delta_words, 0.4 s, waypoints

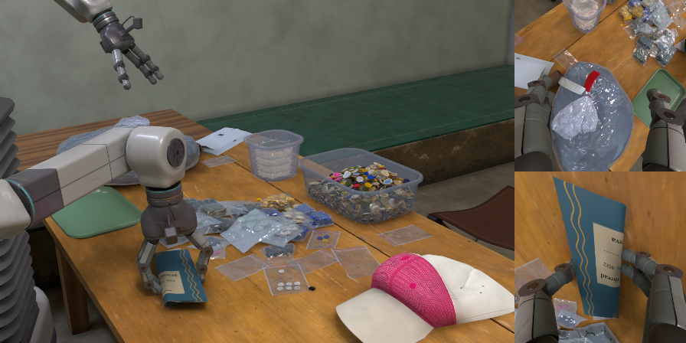R -161 571 1035, 5 100 1, -97 5 -24, 57, tips 0 -38 146, 12 36 147, -12 36 147. L -298 351 1633, 48 84 -26, -32 -10 -94, 126, tips 0 76 145, 12 -74 147, -12 -74 147. Camera 590, -1 34 94, 100 4 0

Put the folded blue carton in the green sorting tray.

R left 3 near 1 close 18t500504500i500497500m500497499 L right 0t500499500i500500500m500499500
